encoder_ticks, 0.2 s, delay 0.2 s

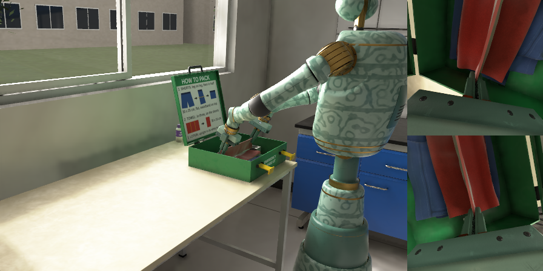R joints 44 27 -65 69 67 -57 -39, 540 -154 103, 35 28 -90, 93 -3 35, 3. L joints 52 16 -77 61 59 -67 -21, 553 116 100, 36 -4 -93, -93 3 -36, 3. Torso joints 522. Base. Camera -403 1665 684, 55 -79 -27, -82 -57 3
2550,2355,1310,2830,2814,1394,1609,3,2642,2232,1168,2741,2718,1285,1805,3,522,0,0,2048

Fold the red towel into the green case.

2594,2337,1321,2795,2864,1349,1596,0,2678,2214,1189,2702,2766,1265,1762,0,522,0,0,2048
